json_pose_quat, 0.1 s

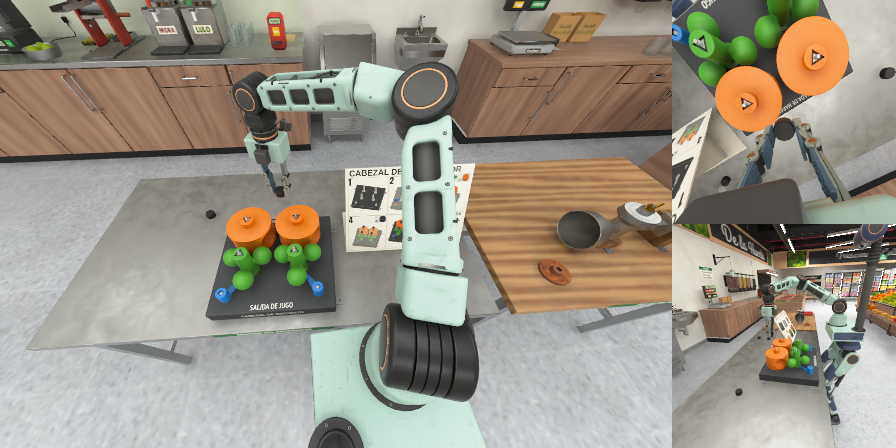R 532 234 177, 1 1 -100, 35 94 1, 34. Base. Camera -6 125 670, 60 -8 -80, -13 -99 0
{"arm": {"position": [0.532, 0.234, 0.177], "rotation": [0.005, 0.180, 0.984, 0.004], "gripper": 0.034}, "base": [0.000, 0.000, 0.000]}

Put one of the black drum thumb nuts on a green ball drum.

{"arm": {"position": [0.483, 0.250, 0.198], "rotation": [-0.001, 0.119, 0.993, 0.001], "gripper": 0.000}}
